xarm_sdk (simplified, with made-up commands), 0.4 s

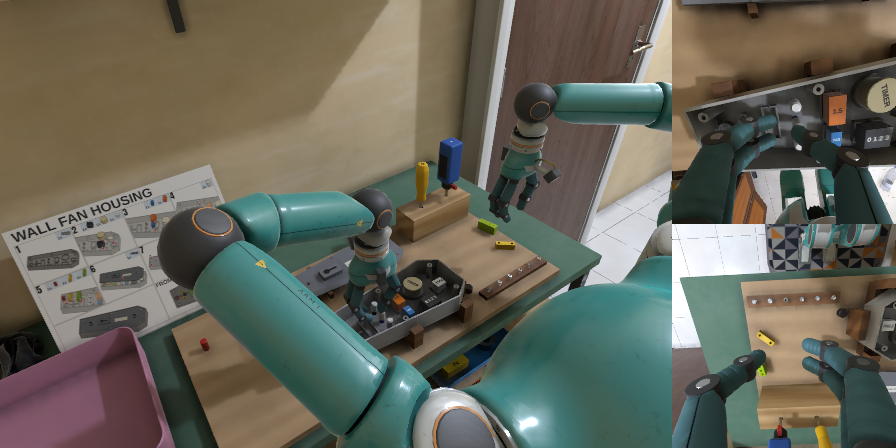R 415 -292 173, 0 1 -100, 0 100 1, 39, tips 0 -29 145, 12 28 147, -12 28 147. L 418 73 94, 0 -1 -100, -18 -98 1, 15, tips 0 16 145, 12 -17 147, -12 -16 146. Base. Camera -51 397 736, 70 -38 -60, -53 -85 -7
right.set_servo_cartesian([414.6, -292.5, 173.0, 179.6, 0.0, -179.8])
right.set_gripper_position(265)
right.move_thumb(0.0, -28.6, 145.3)
right.move_index(11.5, 27.6, 146.8)
right.move_middle(-11.5, 27.9, 146.7)
left.set_servo_cartesian([417.9, 72.9, 94.1, 179.6, -0.2, -10.3])
left.set_gripper_position(104)
left.move_thumb(0.0, 16.2, 144.8)
left.move_index(11.5, -16.5, 146.6)
left.move_middle(-11.5, -16.0, 146.3)
base.move(0.0, 0.0, 0.0)

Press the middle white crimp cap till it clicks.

right.set_servo_cartesian([415.5, -292.3, 172.9, 179.6, 0.0, -179.8])
right.set_gripper_position(266)
right.move_thumb(0.0, -28.0, 145.3)
right.move_index(11.5, 27.0, 146.7)
right.move_middle(-11.5, 28.0, 146.6)
left.set_servo_cartesian([420.1, 78.4, 109.5, 180.4, -0.5, -9.3])
left.set_gripper_position(180)
left.move_thumb(0.0, 24.4, 146.8)
left.move_index(11.5, -18.3, 146.6)
left.move_middle(-11.5, -18.6, 146.3)
base.move(-0.2, -0.2, 0.0)
